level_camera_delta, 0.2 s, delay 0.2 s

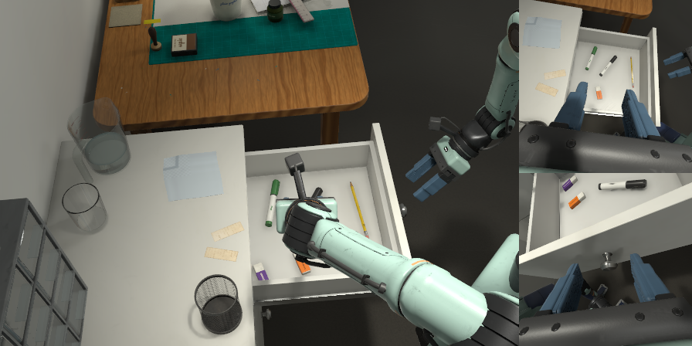R 285 1156 815, -69 67 -26, -6 31 95, 66. L 15 882 587, -2 74 68, 100 2 1, 49. Camera 1272, -6 80 60, 100 7 0

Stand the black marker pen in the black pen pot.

R523434523500500500500 L490587569495531500500
